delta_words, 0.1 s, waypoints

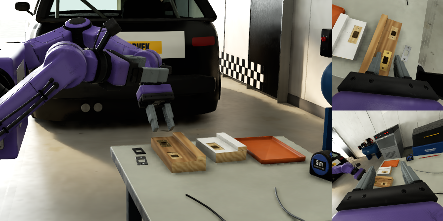R -31 177 1176, 76 13 64, 61 19 -77, 71. L -5 387 1505, 25 76 -60, -92 0 -38, 37. Camera 1316, 0 22 97, 100 -1 0

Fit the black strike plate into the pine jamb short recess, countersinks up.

R right 13 down 7 away 14 tipaway 4 cw 1 tipleft 6 L left 7 up 10 away 1 ccw 11 tipright 1 open 34
